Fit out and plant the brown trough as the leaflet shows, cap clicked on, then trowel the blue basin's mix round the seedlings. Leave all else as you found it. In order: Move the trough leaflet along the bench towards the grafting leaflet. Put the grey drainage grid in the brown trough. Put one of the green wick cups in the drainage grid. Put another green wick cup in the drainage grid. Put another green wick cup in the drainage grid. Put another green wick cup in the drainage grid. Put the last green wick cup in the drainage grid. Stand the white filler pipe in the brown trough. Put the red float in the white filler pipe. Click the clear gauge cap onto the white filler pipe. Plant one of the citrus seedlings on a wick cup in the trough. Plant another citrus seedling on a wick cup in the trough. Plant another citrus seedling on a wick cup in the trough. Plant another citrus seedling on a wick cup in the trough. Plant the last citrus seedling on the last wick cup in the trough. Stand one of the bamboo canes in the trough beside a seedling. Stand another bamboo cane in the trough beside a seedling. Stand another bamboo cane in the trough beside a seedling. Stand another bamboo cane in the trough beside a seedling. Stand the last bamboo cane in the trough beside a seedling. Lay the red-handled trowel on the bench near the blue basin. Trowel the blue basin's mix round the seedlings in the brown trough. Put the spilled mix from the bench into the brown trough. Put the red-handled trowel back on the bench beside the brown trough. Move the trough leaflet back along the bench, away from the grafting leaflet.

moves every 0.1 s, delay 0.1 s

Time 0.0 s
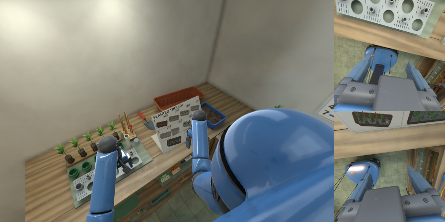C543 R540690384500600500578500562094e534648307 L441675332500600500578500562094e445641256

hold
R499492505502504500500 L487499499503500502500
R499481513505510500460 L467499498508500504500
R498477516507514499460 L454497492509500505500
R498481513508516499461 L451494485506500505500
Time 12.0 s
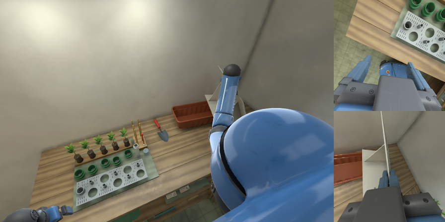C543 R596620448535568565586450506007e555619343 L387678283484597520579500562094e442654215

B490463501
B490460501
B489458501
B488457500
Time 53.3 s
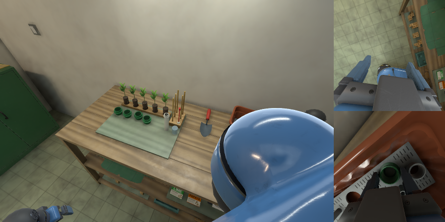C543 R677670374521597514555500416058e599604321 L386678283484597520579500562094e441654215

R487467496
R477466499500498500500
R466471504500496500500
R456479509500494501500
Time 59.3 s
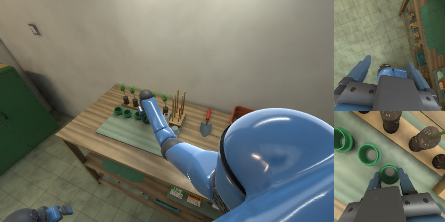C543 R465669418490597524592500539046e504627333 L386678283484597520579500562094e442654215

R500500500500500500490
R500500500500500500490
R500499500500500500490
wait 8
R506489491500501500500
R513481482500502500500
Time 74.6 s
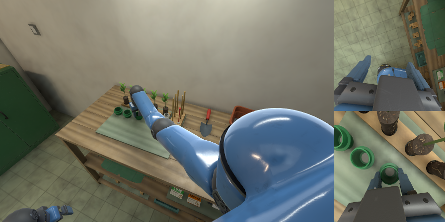C543 R450669428488597523588500547045e495609344 L386678283484597520579500562094e442654215

R516458495501503501500
R527457491502504501500
R534459488503505502500
R537462489504506502500
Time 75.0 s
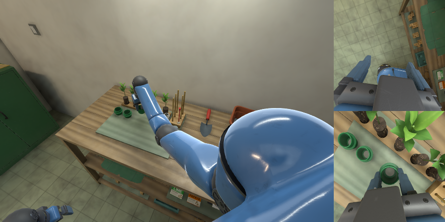C543 R459650425488596526590500543045e499615341 L386678283484597520579500562094e442654215

R539463490506507503500
R539462492508508503500
R538461494509508503500
R539460496510507504500
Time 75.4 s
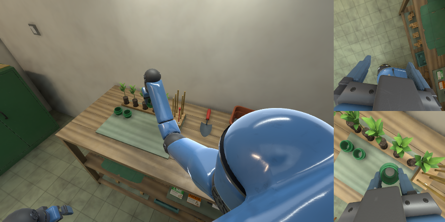C543 R475633421486592538594500533045e507624337 L386678283484597520579500562094e441654215

R541461499512508504500
R543463501512508503500
R546467503511509503500
R549474504509509502500
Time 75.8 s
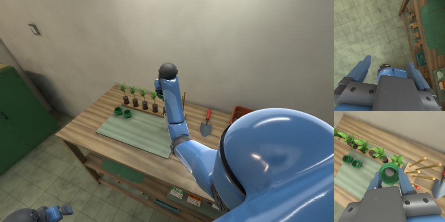C543 R494616421487583555598501522045e514627337 L386678283484597520579500562094e441654215

R552483505506509501500
R554490506503509500500
R555498506501510499500
R555504506499510499500
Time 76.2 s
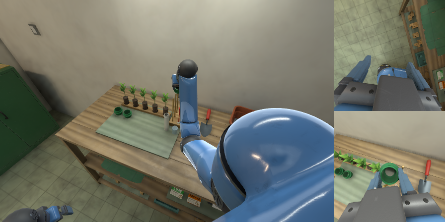C543 R517610423494578563600501508045e524628338 L386678283484597520579500562094e442654215

R554510505496509499500
R553513504495509499500
R553517503493509499500
R553519501492510500500
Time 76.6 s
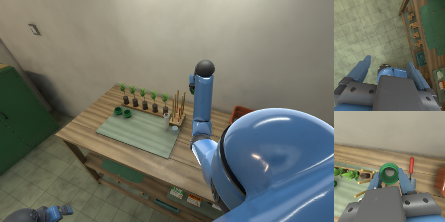C543 R542615425504582558600500494045e535628339 L386678283484597520579500562094e441654215

R552521499492510501500
R551522497492510501500
R551520495492510501500
R551518492492510502500
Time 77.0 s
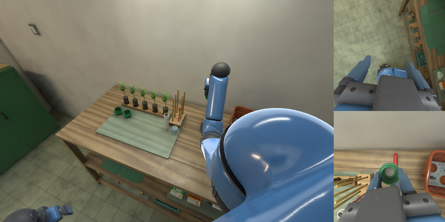C543 R565625424510589545598500479045e545626339 L386678283484597520579500562094e441654215

R551515489493510502500
R551513487494510502500
R552511484495511502500
R551509482495511501500
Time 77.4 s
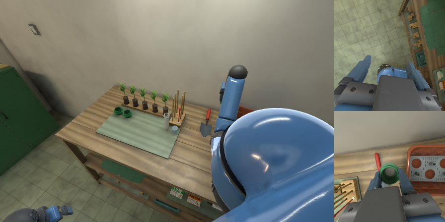C543 R588632419513593534593500464045e555623339 L386678283484597520579500562094e441654215

R550508479496511501500
R550508477496511502500
R549510476496511502500
R547511475497512502500
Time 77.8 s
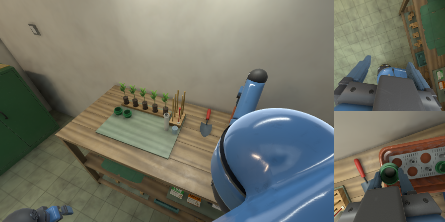C543 R611636409515596525586500448045e566621336 L386678283484597520579500562094e442654215

R546514474498511501500
R545517475499510500500
R544520477499510500500
R543524480499509500500
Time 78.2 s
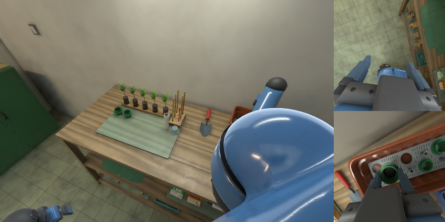C543 R631643398517597520576500435045e575620331 L386678283484597520579500562094e441654215

R538531483500507500500
R530535486500506499500
R516523492
R504507498
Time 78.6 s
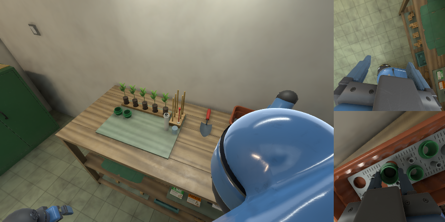C543 R646657391518597517568500427045e581620326 L386678283484597520579500562094e441654215

hold
hold
hold
hold
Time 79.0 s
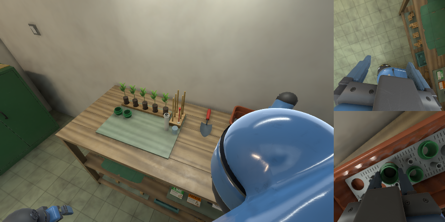C543 R647657391519597517568499427045e582620326 L386678283484597520579500562094e442654215

R501510501501500500500
R501520502
R501521501
R500517501
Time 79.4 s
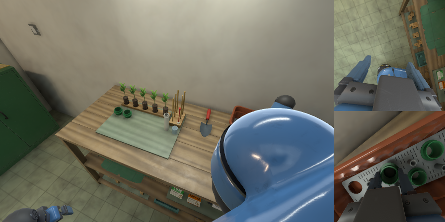C543 R647663392519597518568500427045e581621325 L386678283484597520579500562094e441654215

R500516500
R500514500
R500508500
R500502500
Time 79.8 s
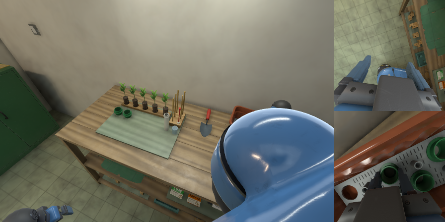C543 R647670392519597518568500427045e580622324 L386678283484597520579500562094e441654215

hold
hold
R500500500500500501513
hold
hold
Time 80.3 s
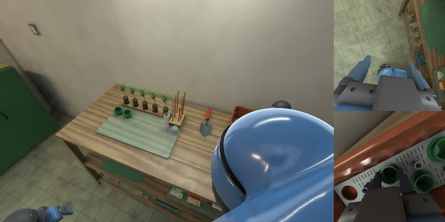C543 R647670392519597518568500427045e581622325 L386678283484597520579500562094e442654215

hold
hold
hold
R498491498
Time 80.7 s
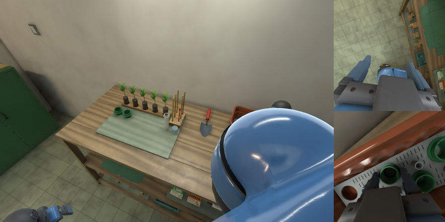C543 R647670392518597518568500427058e581622324 L386678283484597520579500562094e441654215

R495476495
R488466495500499500500
R479464498500496500500
R467469502500492500500
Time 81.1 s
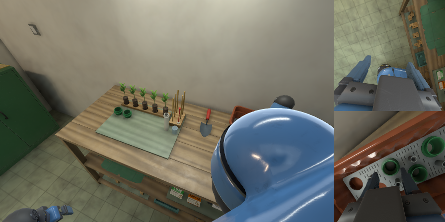C543 R643659390518597518569500428058e579623324 L386678283484597520579500562094e441654215

R456477508500488500500
R450483513501486499500
R448487514501485499500
R447490515502485499506
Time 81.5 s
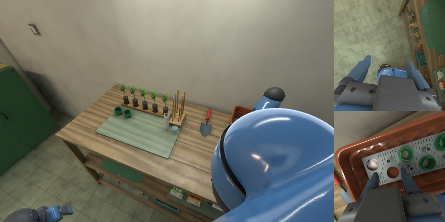C543 R624649394516596523581500442058e572628324 L386678283484597520579500562094e441654215

R447492515503484498500
R447494514503484498500
R447496513503484498500
R446499511503483498500
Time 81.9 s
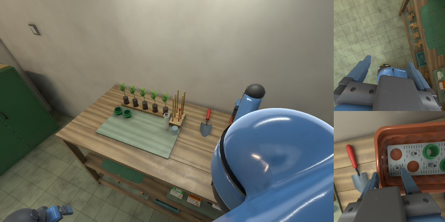C543 R600646401513594530593499463061e561634325 L386678283484597520579500562094e441654215

R445501508503483499500
R445504504503484499500
R445507500502484499500
R447507496501484499500
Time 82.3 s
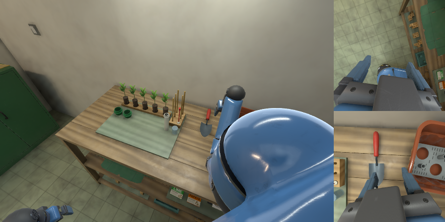C543 R576647404507593537599497488064e550639322 L386678283484597520579500562094e441654215

R450505492502484499500
R453498491505485499500
R457485494508487498500
R457478498508491499500
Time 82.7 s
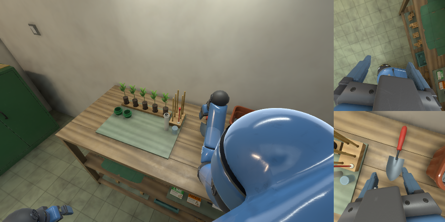C543 R554647401500590544599494511064e541644315 L386678283484597520579500562094e442654215

R453480502506495501500
R449484504504497503500
R447487505503498504500
R447489505502498504500
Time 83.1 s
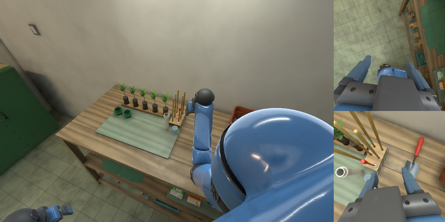C543 R532639402495586551598495518064e534645315 L386678283484597520579500562094e441654215

R447491506501498503500
R447494506499498503500
R446497506498497503500
R447502507497497502500
